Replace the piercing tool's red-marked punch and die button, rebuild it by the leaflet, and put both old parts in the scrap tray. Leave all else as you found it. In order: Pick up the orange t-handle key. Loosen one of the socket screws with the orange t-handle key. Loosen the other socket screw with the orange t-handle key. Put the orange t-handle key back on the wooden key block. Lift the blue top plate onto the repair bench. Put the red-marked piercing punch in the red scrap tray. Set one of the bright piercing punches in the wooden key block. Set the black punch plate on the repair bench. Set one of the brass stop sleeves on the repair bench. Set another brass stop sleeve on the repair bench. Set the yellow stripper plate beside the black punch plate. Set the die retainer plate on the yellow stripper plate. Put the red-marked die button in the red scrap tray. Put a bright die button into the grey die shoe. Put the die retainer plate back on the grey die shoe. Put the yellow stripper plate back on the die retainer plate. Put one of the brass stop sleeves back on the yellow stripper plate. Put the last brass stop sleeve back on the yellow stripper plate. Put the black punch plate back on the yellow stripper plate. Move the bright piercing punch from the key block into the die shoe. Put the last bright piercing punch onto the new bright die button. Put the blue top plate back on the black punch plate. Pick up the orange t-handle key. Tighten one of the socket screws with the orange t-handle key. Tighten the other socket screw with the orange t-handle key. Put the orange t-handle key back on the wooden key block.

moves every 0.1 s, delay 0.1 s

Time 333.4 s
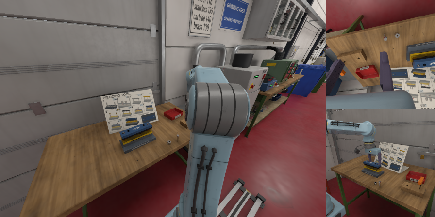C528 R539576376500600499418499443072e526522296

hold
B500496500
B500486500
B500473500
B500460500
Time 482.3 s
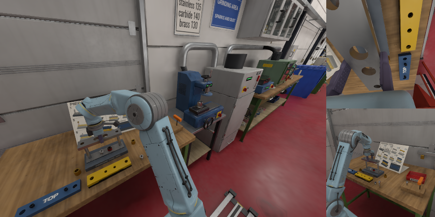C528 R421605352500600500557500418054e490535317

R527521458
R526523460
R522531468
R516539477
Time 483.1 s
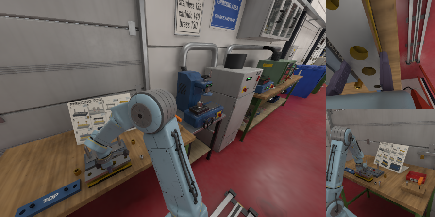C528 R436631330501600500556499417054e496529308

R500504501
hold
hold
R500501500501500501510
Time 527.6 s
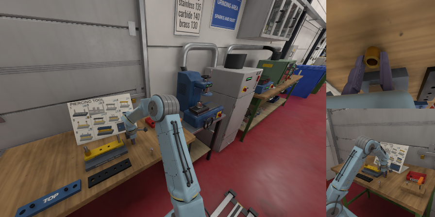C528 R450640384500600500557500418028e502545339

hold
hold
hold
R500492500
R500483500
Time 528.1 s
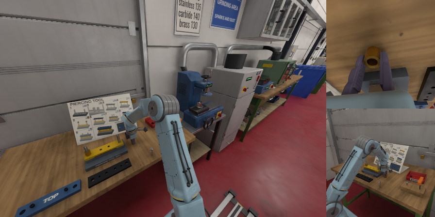C528 R450640384500600500557500418027e502545339

R499471499
R497462498
R494455496
R491453493
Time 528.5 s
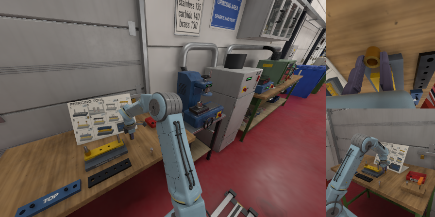C528 R449626384500600500556500417027e503541335

R484456489
R477461484
R471471480
R470481479
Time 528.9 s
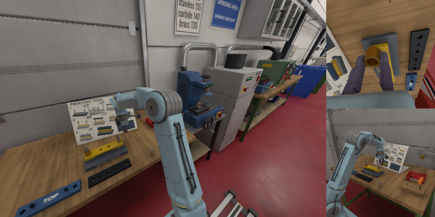C528 R441608378500600500557500418027e502536327

R477494485
R487503491
R494504496500500501500
hold
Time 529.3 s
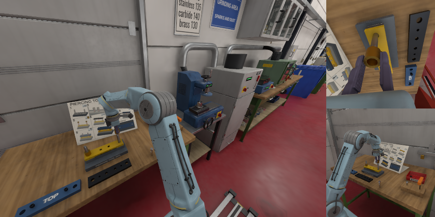C528 R433606372501600500557500418027e497536325

hold
hold
R500507501
R499515501
R499521500
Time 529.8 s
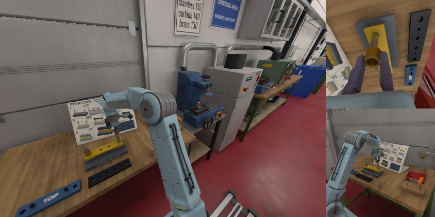C528 R432607372500600500557500418027e497537326

R500524500
R500528500
R500529500
R500523500
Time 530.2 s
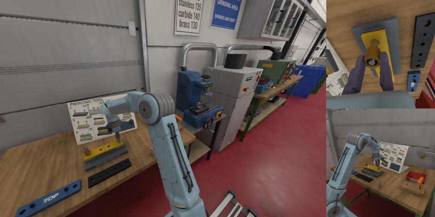C528 R432618372500600500557500418027e496539328

R500516499
R500509500
hold
hold
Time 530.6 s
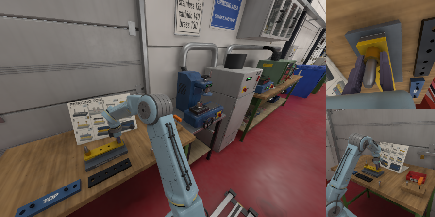C528 R432625372500600500557500418027e494541331

R500501500500500500510
hold
hold
hold
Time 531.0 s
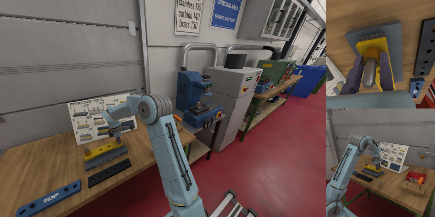C528 R432625372500600500557500418035e494541331

hold
hold
R501492499
R501483499
R501471499
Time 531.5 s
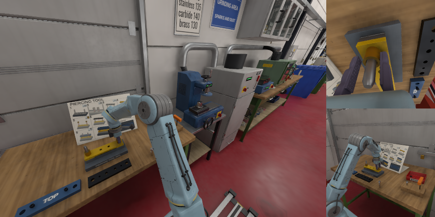C528 R432624372500600500557500418037e495540330

R500463498500500499529
R501464488
R501476476
R502499466
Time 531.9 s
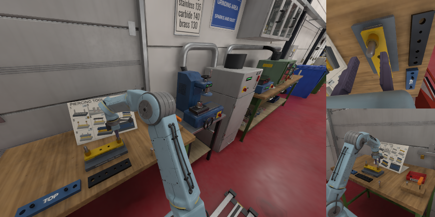C528 R433610370500600501557500418046e497536324

R502519461
R503528459
R503529458499500501500
R502529458
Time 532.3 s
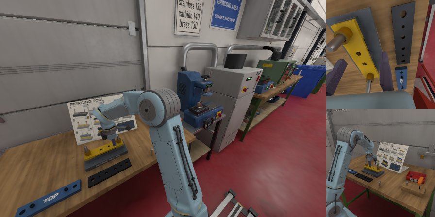C528 R434615353501600501557500418066e499531316

R502529459
R502529461
R503527467
R502523479
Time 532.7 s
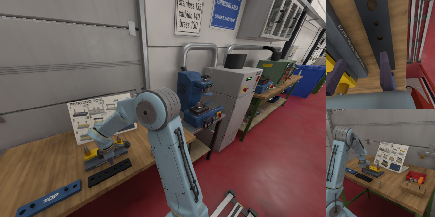C528 R435628335500600500557500418066e498530311

R501517489
R500509496
hold
hold
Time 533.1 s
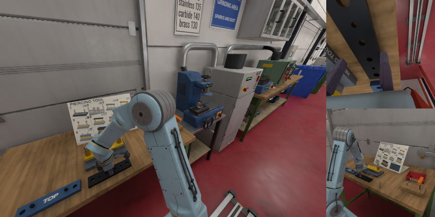C528 R436635329500600500557500418066e495530311

R500500501
R500501501500500500497
R499507501500501500500
R499514501
R499517501
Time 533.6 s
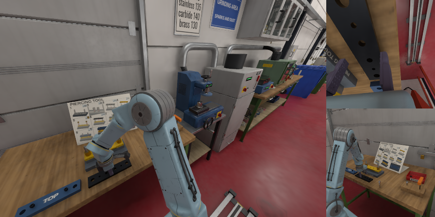C528 R436637329500600500556500417063e494531312

R498515501e493507511
R499509501
hold
hold
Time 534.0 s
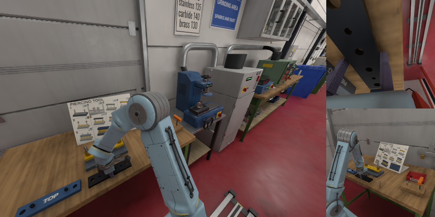C528 R435643330500600500556500417063e492534316

R500501500500500500460
R500500500500500500460
R500500500500500500460
R500500500500500500490
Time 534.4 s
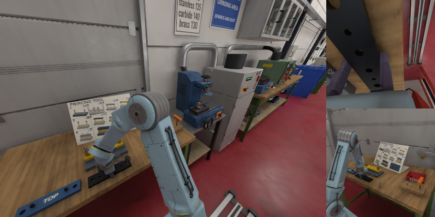C528 R436643330500600500556500417054e492534316

R500500500500500500490
R500500500500500500490
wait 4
R500493500
R499484501
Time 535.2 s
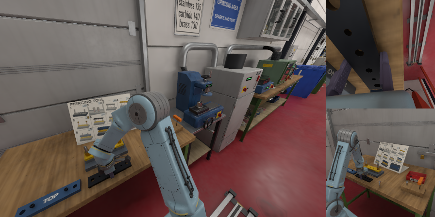C528 R436643330500600500556500417054e491534316

R497471503
R496458506
R493453512
R489454518
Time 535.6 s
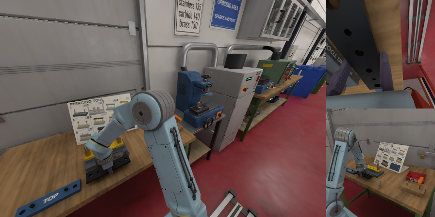C528 R435632331501600499556499417054e496531312

R484459524501500500500
R482463527
R479467532
R479472534
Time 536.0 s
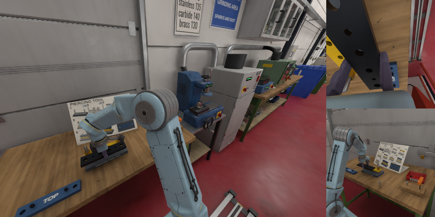C528 R428615341501600499556499417054e497530312

R478478534501499501500
R480486530
R486497520
R493505510
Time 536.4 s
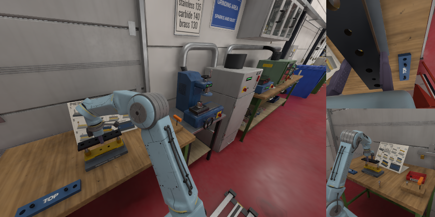C528 R419606355501600499557499418054e490536321

R498504503
hold
hold
hold
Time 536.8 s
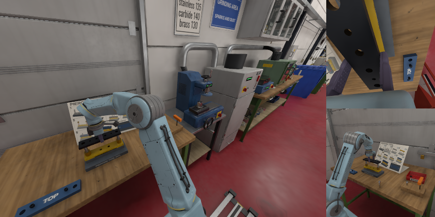C528 R417609357501600499557499418054e488539323

R500504499501500501500
R500512499
R500519499
R500520500
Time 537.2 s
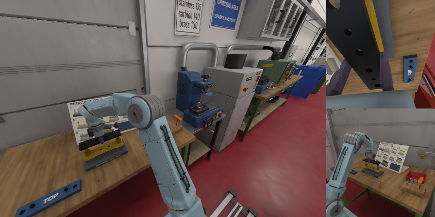C528 R417612357500600500557500418054e488539324

R500518499501500501500
R500514499
R500506499
hold
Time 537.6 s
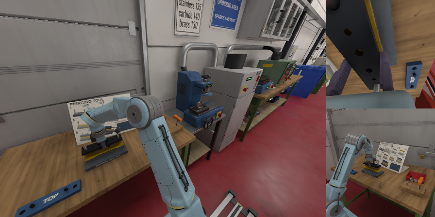C528 R417621357500600500557500418054e487541325

hold
R500501499500500500510
R500500499500500500509
hold
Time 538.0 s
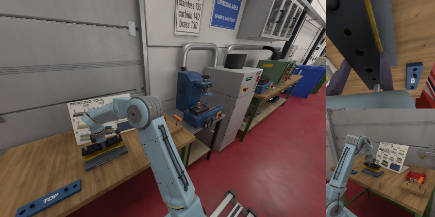C528 R417621357500600500557500418056e486541326

hold
hold
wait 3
R501493500
R502484500
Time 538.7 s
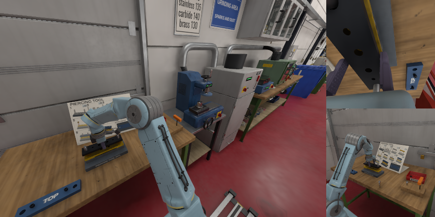C528 R417621357500600500557501418063e486541326

R505472501500501500500
R510465505500502500467
R523473513500504500500
R537488520500507500500
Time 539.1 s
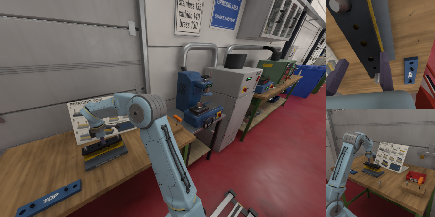C528 R418612358500600500556501417063e490537322

R544500524500508500500
R544506524499508500500
R544508525499509499500
R544507525500508499500
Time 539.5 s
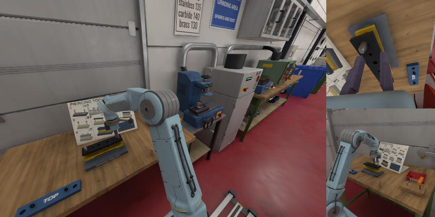C528 R436608368499600500546500411030e500534322

R545507525501508500500
R544508525500508500500
R544508524500509500500
R544508524500509500500
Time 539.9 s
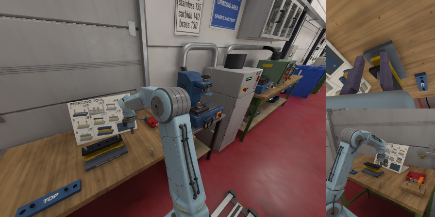C528 R456612379500600500534500406030e507532323

R545508525500508500500
R545508525500508500500e518504510
R545508525500508499500e518505511
R544507524500508499500
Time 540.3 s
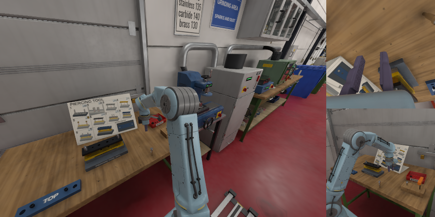C528 R473615389500600500523500403030e515533326

R544508525500508500500
R544507524500508500500
R542507523500508500500
R538507521501508500500
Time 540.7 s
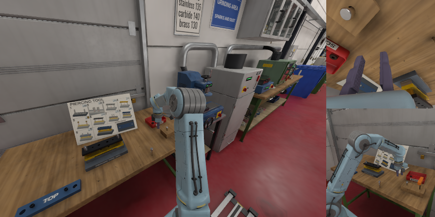C528 R494618401500600500510500400030e522536331

R528505515501505500500
R517503510500503500500
R508501505
hold
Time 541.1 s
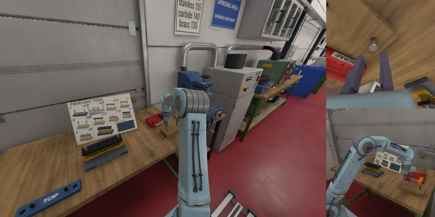C528 R507621409500600500501500400030e526538335

R500500500
R500500500
R500501500500500500497
R499506500
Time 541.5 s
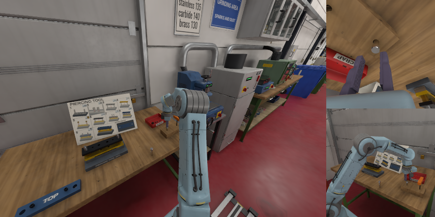C528 R507621409500600500500500400030e526539335

R499513501
R499516501
R500514501
R500508502
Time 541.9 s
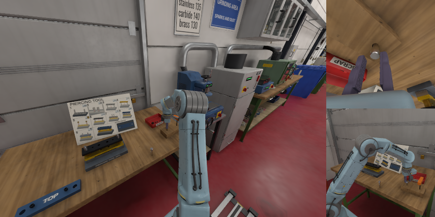C528 R507626409500600500500500400027e526540337

R500503501
hold
R500500500500500499473
hold
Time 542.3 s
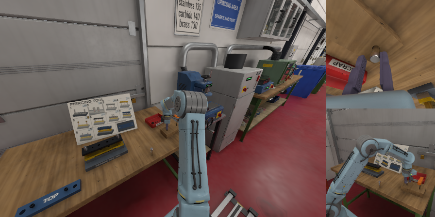C528 R507628410500600500500500400027e526541338

hold
hold
hold
hold
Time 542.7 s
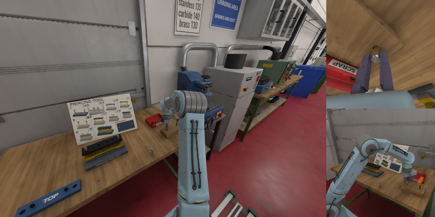C528 R507628410501600500501500400017e526541338

hold
hold
R500491500
R500481500
R499469499
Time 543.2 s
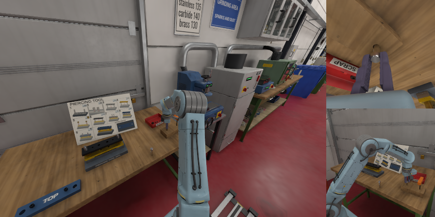C528 R507625410501600500500500400017e526541338

R496461497
R482462491500497500500
R468469484500494500500
R459480479500493500500
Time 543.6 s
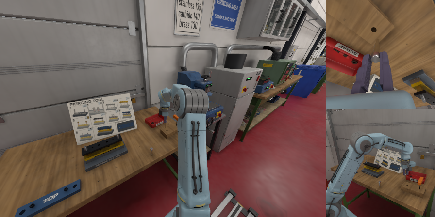C528 R502610407500600501504501400017e524536332

R455487477500492500500
R452490476499492500500
R452490476499492500500
R454491476500492501500
